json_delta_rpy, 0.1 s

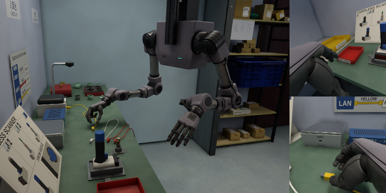R 448 -264 51, 40 47 -79, 85 -52 12, 23, tips 15 28 124, 22 66 126, 5 66 126, -11 40 66, -27 37 60. L 378 308 139, 43 -20 -88, -84 -46 -30, 96, tips 15 12 123, 26 -105 124, 5 -106 125, -16 -106 122, -40 -102 103. Base. Camera 1060 884 569, -64 -72 -27, -76 65 3

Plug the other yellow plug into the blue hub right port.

{"right": {"position": {"x": 3.7, "y": 3.2, "z": -6.8}, "rotation": {"roll": -1.3, "pitch": 0.6, "yaw": 0.2}}}
